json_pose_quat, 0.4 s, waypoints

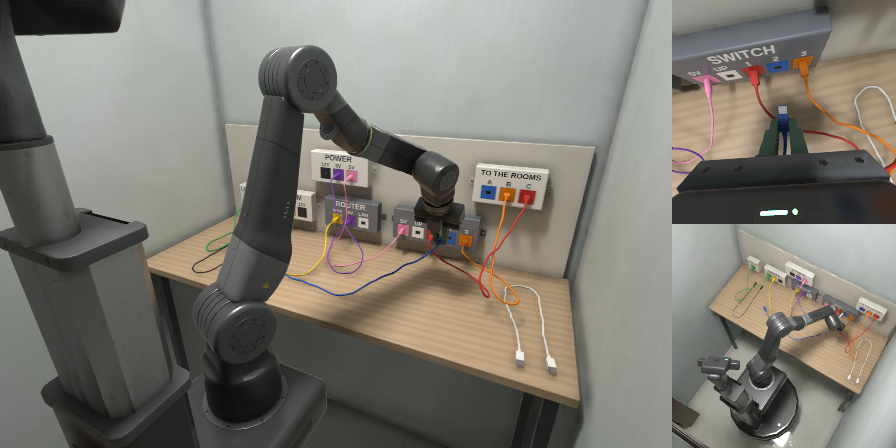R 564 -254 130, 46 -1 -89, -6 -100 -2, 13. Base. Camera -345 -433 555, 81 43 -39, 46 -89 -2
{"arm": {"position": [0.564, -0.254, 0.130], "rotation": [0.004, -0.971, 0.034, -0.235], "gripper": 0.013}, "base": [0.000, 0.000, 0.000]}

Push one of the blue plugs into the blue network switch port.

{"arm": {"position": [0.621, -0.257, 0.093], "rotation": [0.011, -0.971, 0.005, -0.238], "gripper": 0.000}}
